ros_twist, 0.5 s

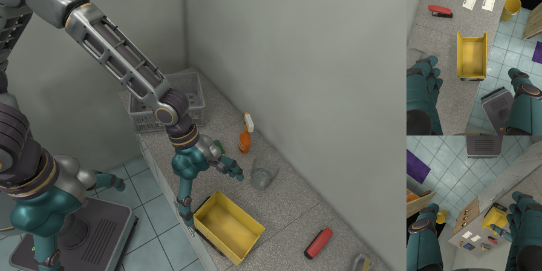R 607 -145 1357, 0 0 -100, 0 100 0, 202, tips 0 -119 232, 37 116 235, 0 116 235, -37 116 235. L 885 80 1198, 39 -20 -90, -47 -88 -1, 200, tips 0 115 232, 37 -113 235, 0 -113 235, -37 -113 235. Camera 929 -269 1962, -13 60 -79, 97 23 2

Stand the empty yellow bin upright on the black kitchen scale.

right_twist: {linear: {x: 0.002, y: 0.001, z: -0.001}, angular: {x: 0.00, y: 0.00, z: 0.00}}
right_gripper: {position: 0.202}
right_thumb: {thumb_x: 0.000, thumb_y: 0.000, thumb_z: 0.000}
right_index: {index_x: 0.000, index_y: 0.000, index_z: 0.000}
right_middle: {middle_x: 0.000, middle_y: 0.000, middle_z: 0.000}
right_ring: {ring_x: 0.000, ring_y: 0.000, ring_z: 0.000}
left_twist: {linear: {x: -0.004, y: 0.002, z: 0.007}, angular: {x: 0.00, y: 0.00, z: 0.00}}
left_gripper: {position: 0.200}
left_thumb: {thumb_x: 0.000, thumb_y: 0.000, thumb_z: 0.000}
left_index: {index_x: 0.000, index_y: 0.000, index_z: 0.000}
left_middle: {middle_x: 0.000, middle_y: 0.000, middle_z: 0.000}
left_ring: {ring_x: 0.000, ring_y: 0.000, ring_z: 0.000}
